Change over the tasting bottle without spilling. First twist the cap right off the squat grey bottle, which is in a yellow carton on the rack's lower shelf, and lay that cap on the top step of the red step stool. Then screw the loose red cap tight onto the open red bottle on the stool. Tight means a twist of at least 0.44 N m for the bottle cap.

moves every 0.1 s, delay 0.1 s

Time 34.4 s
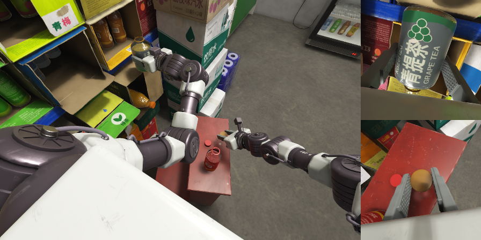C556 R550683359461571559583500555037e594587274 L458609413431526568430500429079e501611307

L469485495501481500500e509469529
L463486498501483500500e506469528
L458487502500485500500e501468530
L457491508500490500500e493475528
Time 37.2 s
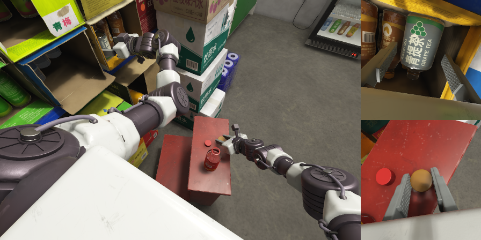C556 R551695359461571559583500555037e584599272 L424605420413526542457500410088e493592332

R501499498 L549495478500507499500
R503490496 L538501484500512497500
R506477492 L526505491500516496497
R509463486 L518507495501519496500
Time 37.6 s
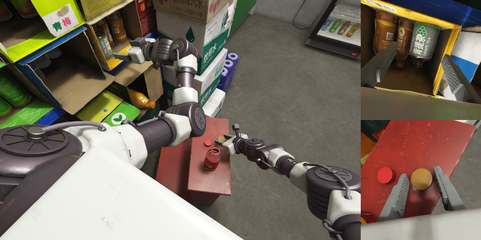C556 R551693358461571559583500555048e585597272 L441605413420529552446501416088e504598319

R511460480499502502500 L517506495501520495500
R508473485491516514500 L517507495501520495500
R503488493483531526500 L517507496500520495500
R500499498479539533500 L516509497500520496500e483524479
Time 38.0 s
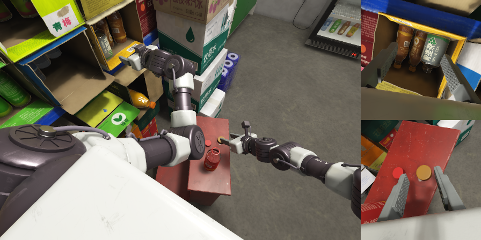C556 R554681353461571559590514542048e602587268 L449608412439533572425506434085e504609308

R500500500478541535500 L517508496500520496500e477525480
R500499500478541535500 L517508495501520495497
R499498499478541535500 L518507495501520495500
R500499499478541534500 L517507495501520495500
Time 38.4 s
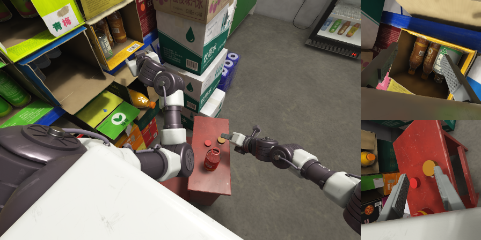C556 R555681353461571559577560480048e602594262 L456612410464536586410512457082e497618299

R500500499477541535500 L518507494500520495500
R500499499478541534500 L518507493500520495500
R500499499478541534500e492514493 L517507493501520495497e459519482
R499499500479539533500 L517507493501519495500e449517486
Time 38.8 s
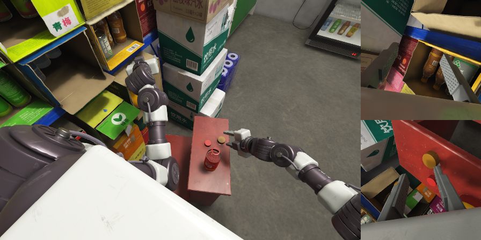C556 R555681352461571559526570433048e600601257 L462614409488537592404517480082e487626290

R500499499480538532503 L518507492500519495500e443513494
R502500492486528524500 L520508491499520495500e449506503
R507501482494517514507 L522510488498521496500
R512502470499511510500 L526512486496521496500
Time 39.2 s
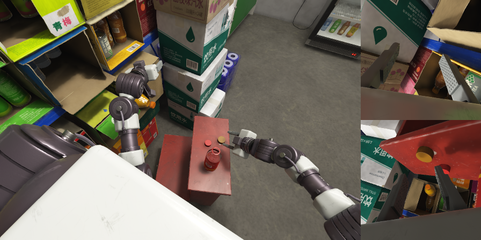C556 R555681352461570559462546420051e598606253 L470617406513537592403523505079e467631286

R515502459500512510508 L529513484494521497497
R512501454500514511500 L530514482491520498500
R506500454500514512508 L531515480490519500500e467490522
R498499456500514512500 L532517478488518502500e462486523
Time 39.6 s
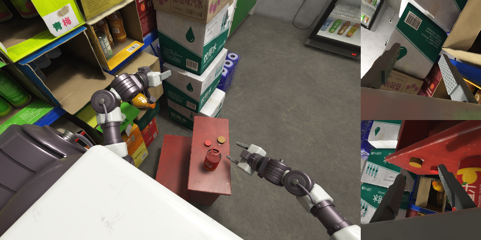C556 R561682335463566566439537429065e604612234 L482624399541545580409528531076e454630292

R491498459500514512507 L533519477486517503497e459482526
R485497462500513512500 L532519476485515504500e462478530
R482496463500513513506 L532519476485514505500e469476533
R479493468500513513500 L532518475485514505500e477473536
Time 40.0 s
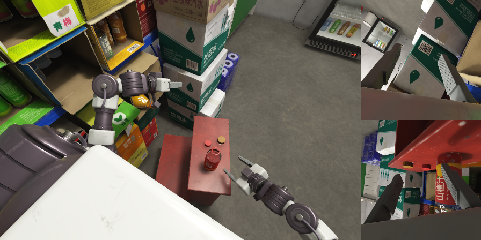C556 R557681319465560572422524442076e604616214 L495632390553560560416530545073e439624301

R475492473500513513506 L532518475484514505500e485472538
R473490480501513513500 L531518474484513506500e493471538
R472488484502513512503 L531518475484513506497e501472537
R477489489502511510500 L530517475485513506500e508473535
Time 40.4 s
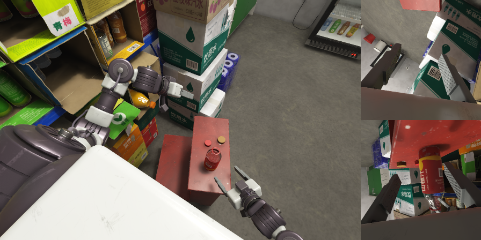C556 R547678309469554578410508458087e598620199 L508640380556575536422533553073e432613314

R483492491501508508500 L530517474484513506500e513473534
R491495495501504505500 L530516474484513506500e518473533
L529516474485513506497e523474531
R499499500 L528517474486514507500e530475528
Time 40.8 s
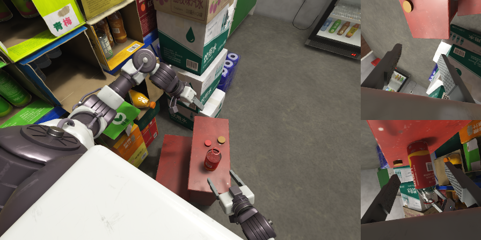C556 R542675306472550582405500467088e591623193 L520648370553584508429539558069e437603328

L527519474487514508500e537477525
L526523473489514510500e544480521
L523527474492514512495e549483516
L518530477498514513500e548486511
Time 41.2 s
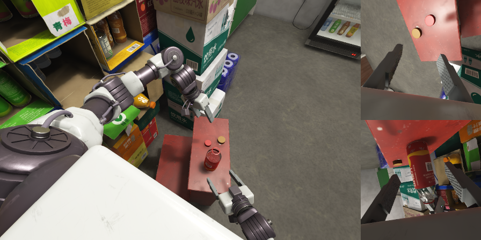C556 R541675306472550582406500467088e591623193 L531657360542589484436541565066e451594338

L513532482503513514497e544488506
L507533486508511515500e538490503
L503531490511510514497e533492501
L500531492512509513500e530494498
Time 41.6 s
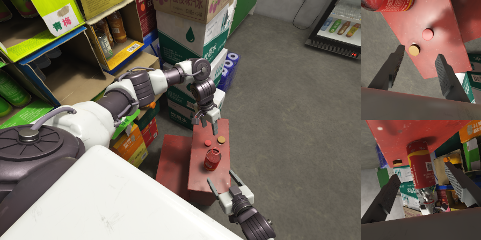C556 R541675306472550582406500467088e591623193 L535670353520596483441526577058e468589341

L499530493513509513500e531498495
L499525494511508511500
L500517496508506508500
L499509498505503504500
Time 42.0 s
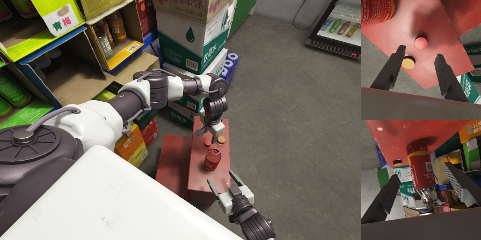C556 R541675306472550582406500467088e590623193 L535681351503600497448504586057e479588340

L499503498
hold
L500499499500500500500
hold
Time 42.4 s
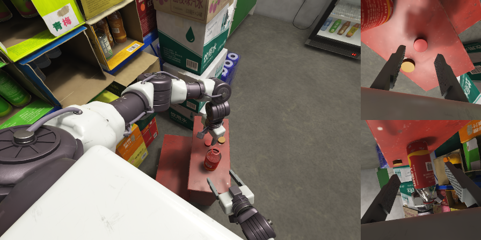C556 R541675306472550582406500467088e591623193 L535683351500600500450500587057e482589339

hold
hold
hold
R499499500
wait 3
R496504514 L500508499500500500497
R492508528 L500518499500500500496
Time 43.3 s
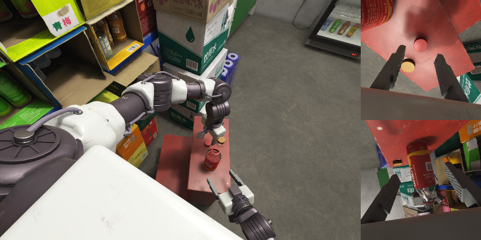C556 R541675306472550582406500467088e591623193 L535683351500600500450500587057e482589339

R490510535 L500522499
R490509532 L499520500
R492506526 L500517499
R493504521 L500515499
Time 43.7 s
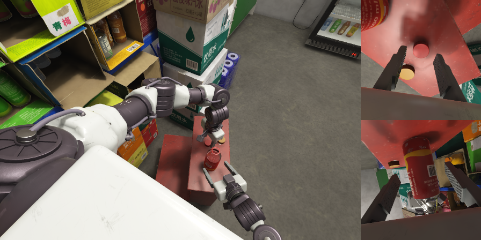C556 R538679318471550582406500467088e585627204 L536691351500600500450500587053e485592336

R494503518 L500513499
R494502516 L499511499500500500497
R496501510 L499506499
hold
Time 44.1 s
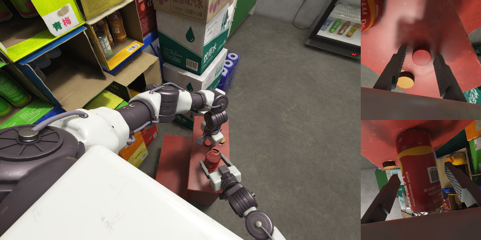C556 R535680326471550582406500467088e582628212 L536697351500600500450500587052e487595333

L500500499
R500500499500500500464 L500500499500500500460
L500500499500500500460
L500499499500500500460
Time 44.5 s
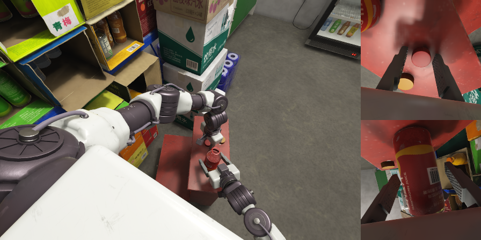C556 R535680327471550582406500467087e581629213 L536697351500600500450500587045e487595333

L499499500500500500463
hold
hold
hold
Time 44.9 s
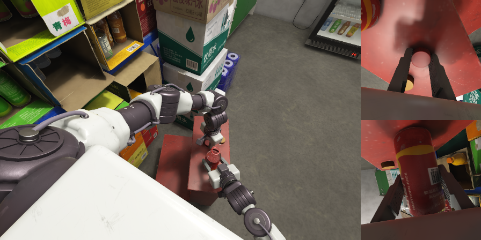C556 R534680327471550582406500467061e581629213 L536698351500600500450500587032e487595333

hold
L500499499
R500499499500500500490
L500498499
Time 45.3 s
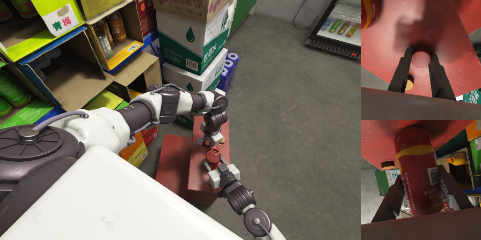C556 R534680327471550582406500467059e581629213 L536697351500600500450500587031e487595333

L500493499
L499485499
L499471499
L499459499
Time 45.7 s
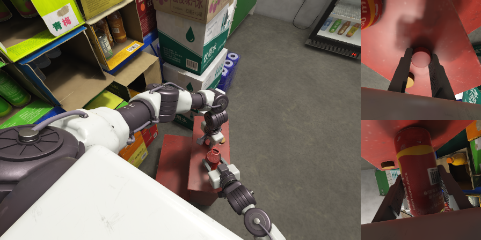C556 R534680327471550582406500467058e581629212 L536695350500600500450500587031e486594334

L500450499500500500500e491474518
L500446499e494464521
L499446496e497457521
L499446491e499454519
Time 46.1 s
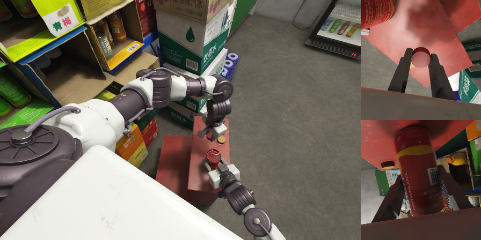C556 R535681327471550582406500467058e581629212 L536677351501600501450500587031e481585341

L500446487e500451517
L499448484e503450514
L499453475e504451510
L500459466e509455505
